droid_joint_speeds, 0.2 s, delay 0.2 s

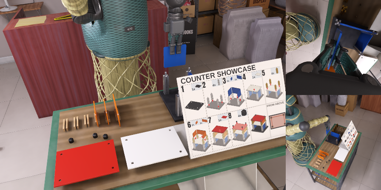R joints 131 16 59 115 -57 -62 0, 574 82 1034, -1 -1 -100, 98 -20 -1, 3. Torso joints 612. Camera 1474 -425 1491, -78 29 -56, 39 92 -8

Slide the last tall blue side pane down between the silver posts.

[-0.01, -0.02, -0.02, 0.01, -0.02, 0.03, 0.02, 1.00, 0.001]
